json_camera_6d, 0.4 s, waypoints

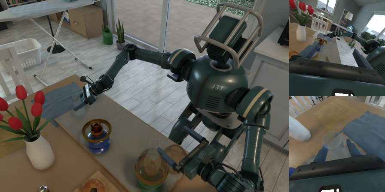R -366 45 1108, -80 58 16, -31 -62 72, 60. L 99 147 685, -63 -47 62, 77 -51 39, 110. Base. Camera 880, 4 -76 -64
{"right": {"position": [-0.366, 0.045, 1.108], "rotation": [-0.514, -0.530, -0.674, -0.306, -0.621, 0.722], "gripper": 0.060}, "left": {"position": [0.099, 0.147, 0.685], "rotation": [-0.140, -0.720, -0.679, 0.767, -0.513, 0.386], "gripper": 0.110}, "base": [0.000, 0.000, 0.000]}

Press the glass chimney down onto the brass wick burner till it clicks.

{"right": {"position": [-0.366, 0.045, 1.108], "rotation": [-0.515, -0.530, -0.674, -0.306, -0.621, 0.722], "gripper": 0.028}, "left": {"position": [0.098, 0.147, 0.685], "rotation": [-0.140, -0.720, -0.679, 0.767, -0.513, 0.386], "gripper": 0.110}, "base": [0.000, 0.000, 0.000]}
